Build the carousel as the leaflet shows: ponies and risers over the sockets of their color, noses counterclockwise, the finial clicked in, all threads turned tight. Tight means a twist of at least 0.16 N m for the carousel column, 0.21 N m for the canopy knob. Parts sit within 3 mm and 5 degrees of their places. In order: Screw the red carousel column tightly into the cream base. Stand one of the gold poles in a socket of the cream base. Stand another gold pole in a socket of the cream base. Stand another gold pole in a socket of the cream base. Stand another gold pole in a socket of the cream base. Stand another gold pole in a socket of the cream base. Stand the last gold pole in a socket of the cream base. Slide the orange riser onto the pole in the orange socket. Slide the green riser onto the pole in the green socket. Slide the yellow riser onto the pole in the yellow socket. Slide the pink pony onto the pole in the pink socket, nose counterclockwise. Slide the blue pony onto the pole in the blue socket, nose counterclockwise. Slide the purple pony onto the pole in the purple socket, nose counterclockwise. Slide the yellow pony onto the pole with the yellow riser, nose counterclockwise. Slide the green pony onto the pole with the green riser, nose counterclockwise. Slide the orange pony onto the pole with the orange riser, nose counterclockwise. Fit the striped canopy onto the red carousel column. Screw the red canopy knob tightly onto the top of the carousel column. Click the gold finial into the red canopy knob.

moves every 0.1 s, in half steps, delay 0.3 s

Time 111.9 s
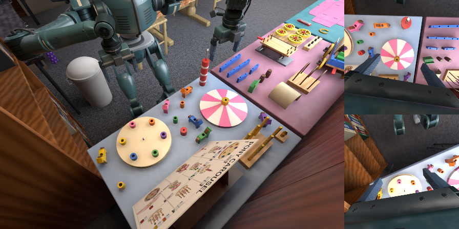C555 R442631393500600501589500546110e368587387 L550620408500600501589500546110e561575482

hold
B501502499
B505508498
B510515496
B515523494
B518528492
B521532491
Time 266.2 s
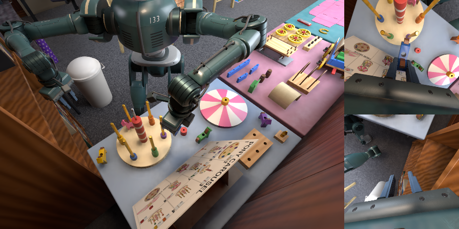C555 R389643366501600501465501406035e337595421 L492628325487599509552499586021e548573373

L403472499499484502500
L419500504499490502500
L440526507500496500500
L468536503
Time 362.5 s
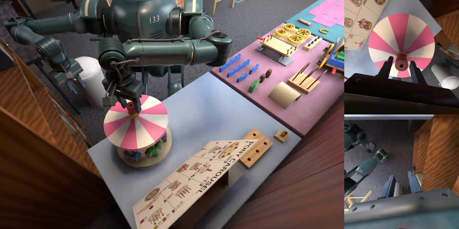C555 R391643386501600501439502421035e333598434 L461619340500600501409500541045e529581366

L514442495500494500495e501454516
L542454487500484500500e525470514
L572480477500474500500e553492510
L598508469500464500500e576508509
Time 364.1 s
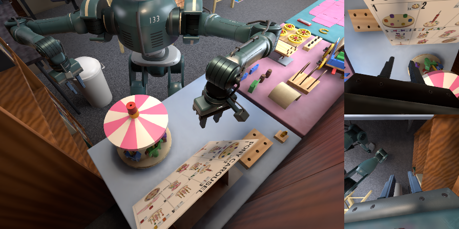C555 R391643386501600501439502421035e333598434 L532625326500600501412500452040e575585386

L621538509501454498500e541522548
L620538513500454497500e536520545
L622538517498454499500e536520549
L622536521500456500500
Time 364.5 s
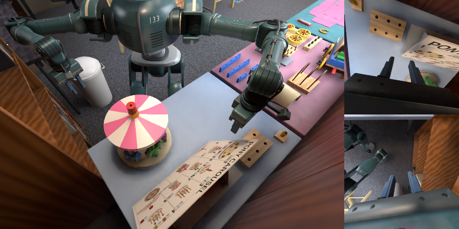C555 R391643386501600501439502421035e333598434 L554632327499600501429500429040e583589393

L622538524500456500500
L619538525500456500500
L616538529500456497500
L607538531500460497500
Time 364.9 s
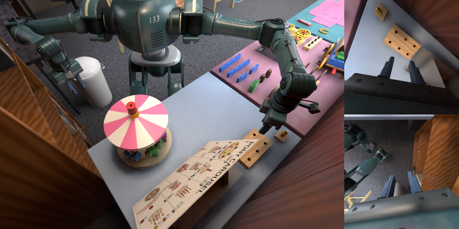C555 R391643386501600501439502421035e333598434 L580640331500600501456501410040e590593403

L596538529500466500500
L579538525500478500500
L563542523500488500500
L553556520
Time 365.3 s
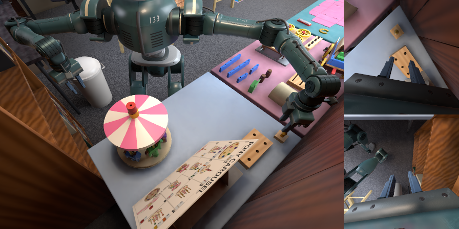C555 R391643386501600501439502421035e333598434 L606649338500600501488501401040e594597412

L545568516
L529560512
L512540504
L500520500
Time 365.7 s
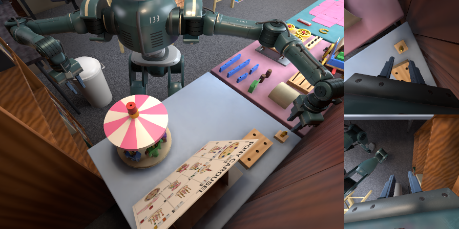C555 R391643386501600501439502421035e333598434 L616658342499600501493501400040e595599413

L498508499
hold
hold
L500500500
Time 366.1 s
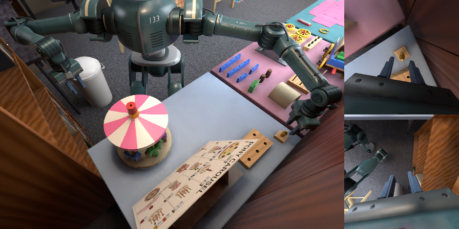C555 R391643386501600501439502421035e333598434 L619666343500600501493501400040e595601413

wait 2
L498510499
L497524498e499498494
L495542496
L495552496
L497550500
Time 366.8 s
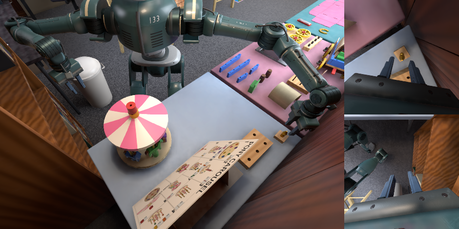C555 R391643386501600501439502421035e333598434 L619668343500600501493501400040e594601412

L498534499
L500516500
hold
hold
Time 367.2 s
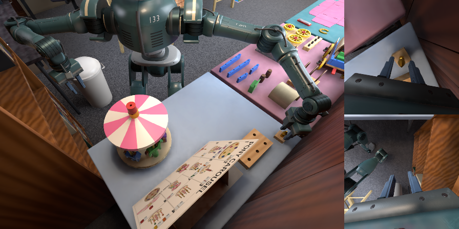C555 R391643386501600501439502421035e333598434 L618678342500600501493501400040e594603410

L500500500500500500460
hold
hold
hold
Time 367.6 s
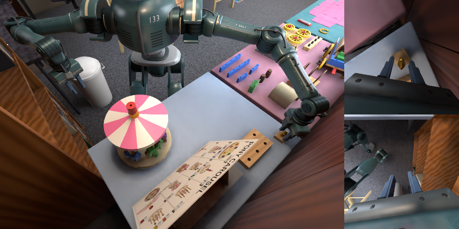C555 R391643386501600501439502421035e333598434 L618678342500600501493501400034e593604410

hold
hold
hold
hold
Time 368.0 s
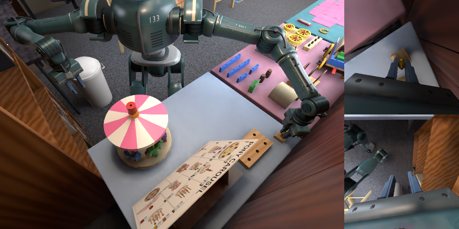C555 R391643386501600501439502421035e333598434 L618678342500600501493501400018e593604410

L500486500
L498470499
L488444499
L473426500500498500500
L444418501500494500500
L418422499500492500500
L398432499500492500500
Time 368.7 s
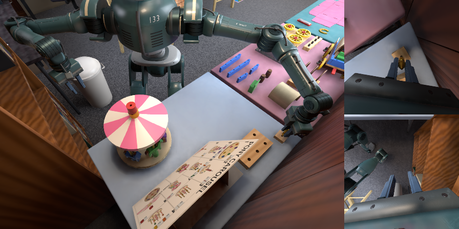C555 R391643386501600501439502421035e333598434 L616670342500600501493501400018e595601413

L387442497500492500500
L381450498502490501500
Re502500501 L377452497502490501500e493484482
L377454497502490501500e488478473
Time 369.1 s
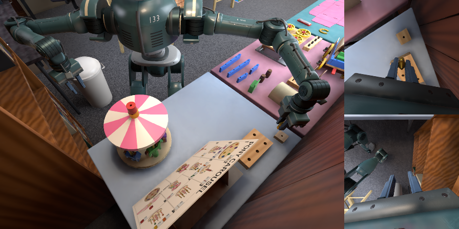C555 R391643386501600501439502421035e333598434 L599655342500600500499500400018e596599417

Re502498501 L377454497500490500500
L380456497500490503500
L380454497500492503500
L378454499502492501500
